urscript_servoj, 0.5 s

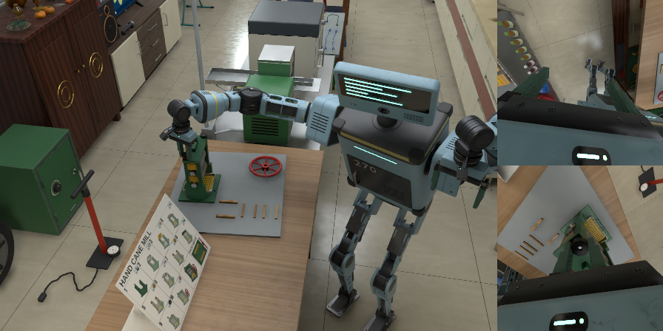R joints -46 112 79 54 92 -100 158, 489 -657 258, 0 0 -100, 12 -99 0, 29. L joints 19 130 41 103 -42 106 -142, 348 334 493, 0 0 -100, 0 -100 0, 110. Torso joints 419. Base. Camera 1457 558 1390, -58 -53 -62, -65 76 -3
servoj([-0.8012, 1.9492, 1.3817, 0.9397, 1.5995, -1.7369, 2.7550]) # right
rq_move(189) # right
servoj([0.3399, 2.2657, 0.7230, 1.8027, -0.7293, 1.8433, -2.4827]) # left
rq_move(0) # left
set_torso([0.419])
set_base([0.000, 0.000, 0.0000])

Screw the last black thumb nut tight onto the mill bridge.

servoj([-0.7995, 1.9494, 1.3795, 0.9402, 1.6002, -1.7369, 2.7615]) # right
rq_move(154) # right
set_base([0.000, 0.000, 0.0003])
